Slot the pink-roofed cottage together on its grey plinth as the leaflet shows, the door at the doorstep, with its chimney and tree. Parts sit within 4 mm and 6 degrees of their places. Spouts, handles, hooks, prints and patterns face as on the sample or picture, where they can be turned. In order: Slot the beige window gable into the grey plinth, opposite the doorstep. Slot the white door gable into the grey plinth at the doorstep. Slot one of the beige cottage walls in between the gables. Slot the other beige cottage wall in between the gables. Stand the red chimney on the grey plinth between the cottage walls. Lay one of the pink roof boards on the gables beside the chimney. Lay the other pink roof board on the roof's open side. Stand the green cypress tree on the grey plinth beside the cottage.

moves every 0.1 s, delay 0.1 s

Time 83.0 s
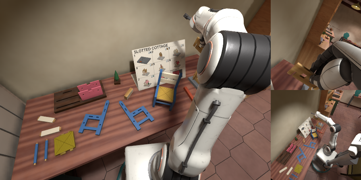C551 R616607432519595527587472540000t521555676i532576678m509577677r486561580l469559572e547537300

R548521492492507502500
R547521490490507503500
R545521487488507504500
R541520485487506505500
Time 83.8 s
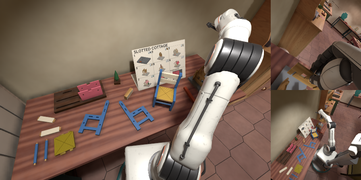C551 R646627421509600495595493531000t521555676i532576678m509577677r486561580l469559572e563551318

R494509497
hold
R499499499
hold
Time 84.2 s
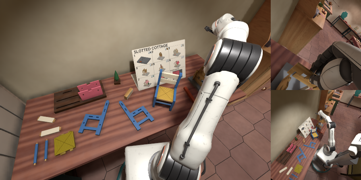C551 R645629421509599495595493531000t521555676i532576678m509577677r486561580l469559572e563551318

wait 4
R498498498
hold
R498498499
hold
R499499499
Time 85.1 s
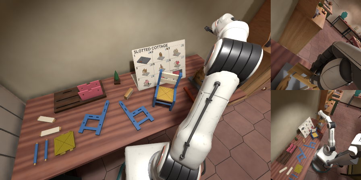C551 R644629421509599495595493531000t521555676i532576678m509577677r486561580l469559572e562551318

hold
R497499500500499500500
R495499501i497481492m498483491
R496500501500499500500
R498502499
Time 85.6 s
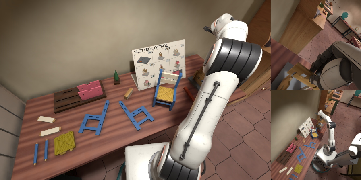C551 R643630422509599495594493532000t521555676i535575678m507577677r486561580l469559572e562551318

R499503499
R499504499
R499505499
R499505498
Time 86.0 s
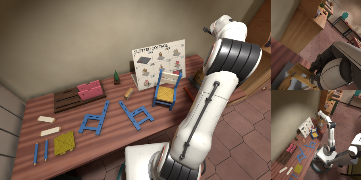C551 R643632422509599495594493532000t521555676i535575678m507577677r486561580l469559572e562551318

R499504498
R499503499
R500504499
R500505499
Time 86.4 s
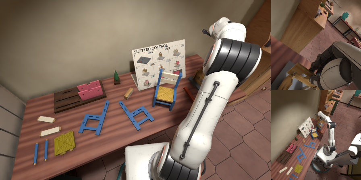C551 R643634422509599495594493532000t521555676i535575678m507577677r486561580l469559572e562551318

R499505499
R499505499
R499506499
R499506498
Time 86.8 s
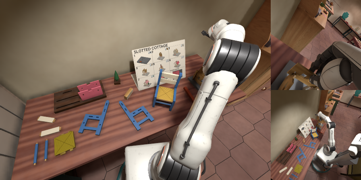C551 R643636422509599495594493532000t521555676i535575678m507577677r486561580l469559572e563552319

R499505498
R499504499
R500505499
R499505499
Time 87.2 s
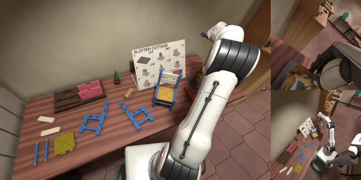C551 R643639422509599495594493532000t521555676i535575678m507577677r486561580l469559572e563552319

R499505499
R499505499
R499505498
R499505498i494480492
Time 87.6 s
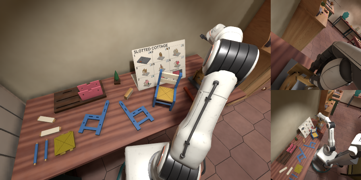C551 R643641422509599495594493532000t521555676i535575678m507576677r486561580l469559572e563552320

R500505499
R500505499
R499505499
R499505498
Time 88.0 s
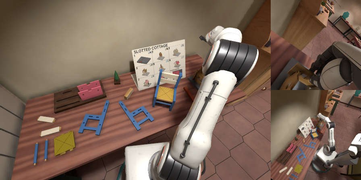C551 R643644422509599495594493532000t521555676i534575678m507576677r486561580l469559572e563553320

R499505499
R499505499
R499505499
R500505498
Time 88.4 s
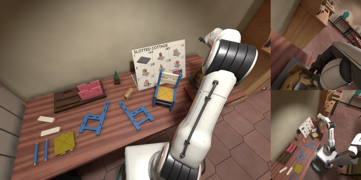C551 R643646422509599495594493532000t521555676i534575678m507576677r486561580l469559572e563553321

R500505498
R499505499
R499505499
R499506498
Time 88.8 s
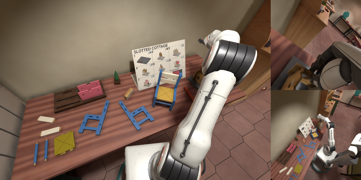C551 R643649422509599495594493532000t521555676i534575678m507576677r486561580l469559572e564554321

R500505498t504535485i494480491
R500505498
R499505498
R499505498
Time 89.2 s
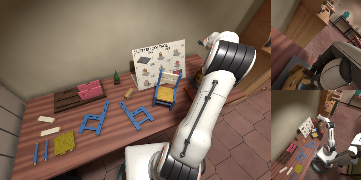C551 R643652421509599495594493532000t520555676i530576678m507576677r486561580l469559572e564554322

R499505499
R500505499
R499505499
R499505498
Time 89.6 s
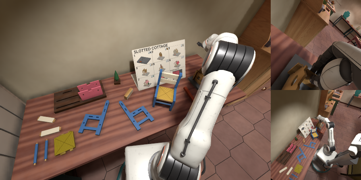C551 R643654421509599495594493532000t520555676i530576678m506576677r486561580l469559572e564555322

R499505499
R499505499
R499505499
R499505498t504534485i499480491
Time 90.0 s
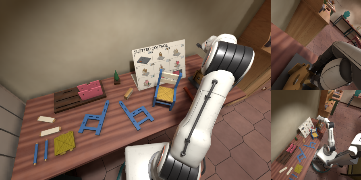C551 R643657421509599495594493532000t520555676i530576678m506576677r486561580l469559572e565556323

R500504498
hold
R499499499
Ri493480490
hold
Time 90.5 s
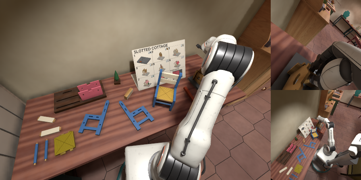C551 R643657421509599495594493532000t520555676i534575678m507576677r486561580l469559572e565556323

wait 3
Rt503533486i495480491
Rt501516494i498490496m501492496
Rt501500500i501500500m500499500
Rt500499500i501501500m500501500
Rt500499500i500502500m499502500
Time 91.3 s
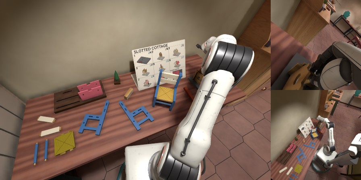C551 R643657421509599495594493532002t520553676i534576678m507577678r486561580l469559572e565556323

Rt500499500i499502500m499502500
Rt500497500i500503500m499503500
Rt501495500i500507500m501506500r500497504l500499502
Rt501496500m502505500r500497509l501497508
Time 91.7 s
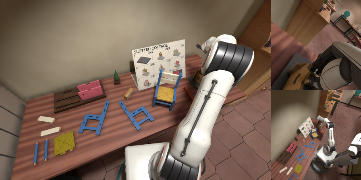C551 R643657421509599495594493532010t520550676i533581678m506581678r486560580l469559573e565556323

Rt501498500i500504500r500500507l500498506
Rm502501500r500499504l501497505
Rr500500503l501498504
Rl501498504
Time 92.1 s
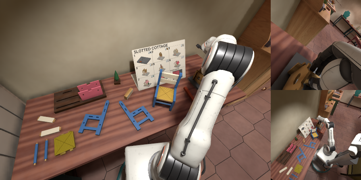C551 R643657421509599495594493532015t521548676i533585678m509585678r486558589l470555581e565556323

Rr500500503
Rr500500503l501501502
Rr500500503
R499492499l500501502
R499482499t500499500i500501500m500501500r500499502
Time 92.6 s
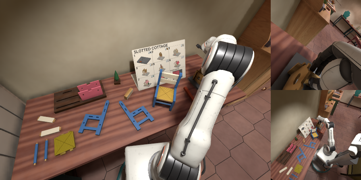C551 R643656421509599495594493532015t521548676i533585678m509585678r486558593l470555584e565556323

R499472499502501500500t500494500i500506500m500507500r500499501
R499467497504503500500t500489500i500511500m500511500
R500471495508506499500
R500482494511509499500
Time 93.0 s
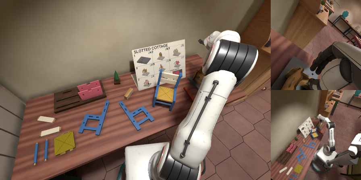C551 R643645421509600499595491529031t521541676i533592678m509593678r486557594l469555585e562551318

R499491493513511499500
R499493493514512499500
R499492493514512499500
R499492492513513499500
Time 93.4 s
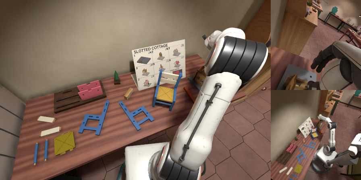C551 R643641420512598517598486510037t521537676i533596678m509596678r486557594l469555585e560546313

R499493492512513500500
R499493493511514500500
R500493493511514501500
R499494493511515502500
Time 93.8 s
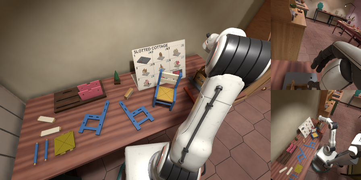C551 R644637417517593534598487485038t521537676i533596678m509596678r486557594l469555585e558544310

R499494492510515502500
R499493493509515502500
R500494493509515502500
R500495493509515503500
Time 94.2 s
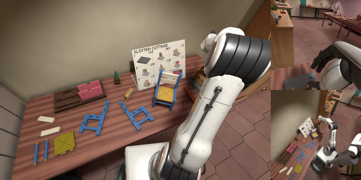C551 R644635415523587543592494462038t521537676i533596678m509596678r486557594l469555585e556544309

R499495492509515503500
R499495492509516504500
R499496492508516504500
R500496492507515504500
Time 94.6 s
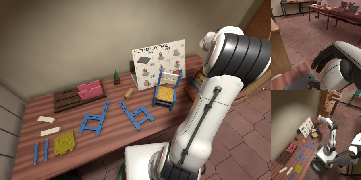C551 R644633413529583548582504443038t521537676i533596678m509596678r486557594l469555585e556544310

R500496492508515505500
R500496492508515505500
R500497492507515506500
R500497492507515506500
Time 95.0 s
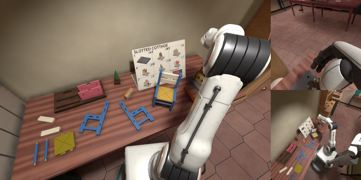C551 R645632410534579550566517427038t521537676i533596678m509596678r486557594l469555585e557544310

R500497491508515506500
R500498491508515507500
R501498490507515508500
R501499490507515508500
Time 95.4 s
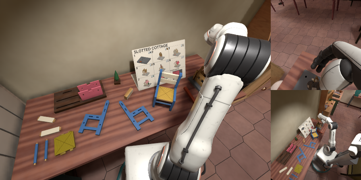C551 R645631406538577551545532417038t521537676i533596678m509596678r486557594l469555585e558545311

R500499491507514508500
R500499491507514508500
R501500490507514508500
R501501490507514509500
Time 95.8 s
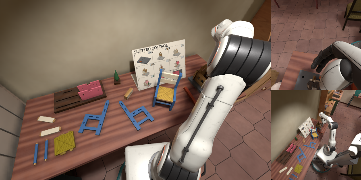C551 R646631402541576550519547414038t521537676i533596678m509596678r486557594l469555585e560545310

R501500489507514509500
R501500489506514509500
R501501490506513510500
R501502490507513510500
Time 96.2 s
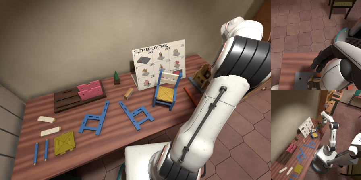C551 R646632398540577549493556417038t521537676i533596678m509596678r486557594l469555585e563546310

R501503489507514510500
R500503489506513511500
R500503489506513511500
R501503490506513511500
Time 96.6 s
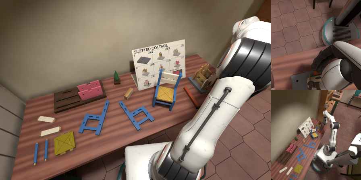C551 R647633394538579548471560426038t521537676i533596678m509596678r486557594l469555585e567546308

R501504489505513511500
R501505489505513512500
R500505490504512512500
R501505490504512512500
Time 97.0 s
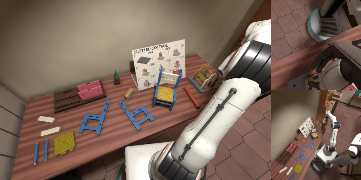C551 R647636390534582547444557440038t521537676i533596678m509596678r486557594l469555585e572548307

R501506490503512513500
R500507489502512513500
R500507490502512513500
R500507490501512514500
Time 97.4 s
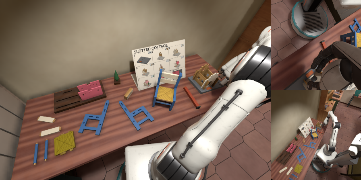C551 R647639386527586544426547453038t521537676i533596678m509596678r486557594l469555585e578551306

R501506491500511514500
R501507492499510515500
R501508493498509515500
R501508493497508516500
